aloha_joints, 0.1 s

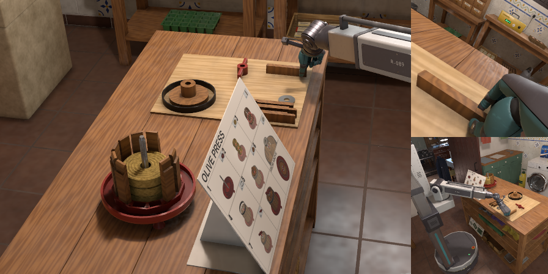R joints 44 77 98 -28 -47 63, 504 -502 26, 17 0 -98, 0 -100 0, 0, tips 15 38 121, 16 59 122, 6 35 84, -9 30 76, -18 31 67. Torso joints 712. Base. Camera 286 1400 1137, 23 -78 -58, -97 -25 -5
[0.766, 1.341, 0.098, -0.483, -0.822, 1.105, 0.00, 0.015, 0.038, 0.121, 0.016, 0.059, 0.122, 0.006, 0.035, 0.084, -0.009, 0.030, 0.076, -0.018, 0.031, 0.067, 0.712, 0.000, 0.000, 0.000]

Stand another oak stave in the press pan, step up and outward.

[0.766, 1.342, 0.098, -0.483, -0.822, 1.105, 0.00, 0.016, 0.043, 0.119, 0.017, 0.051, 0.120, 0.006, 0.033, 0.080, -0.009, 0.030, 0.072, -0.017, 0.031, 0.063, 0.712, 0.000, 0.000, 0.000]
